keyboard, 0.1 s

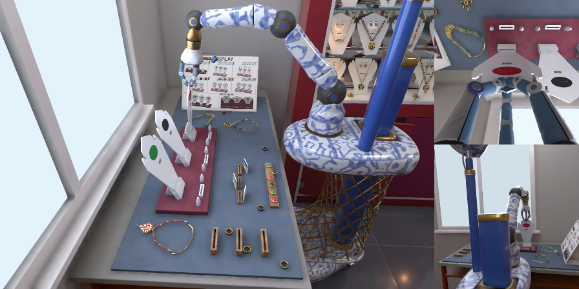R -118 442 1153, -13 99 1, -54 -7 -84, 1, tips 0 -8 146, 6 2 146, -9 5 147. Base. Camera 1602, 0 55 84, 100 1 0

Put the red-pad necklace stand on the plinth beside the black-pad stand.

> f3 x1
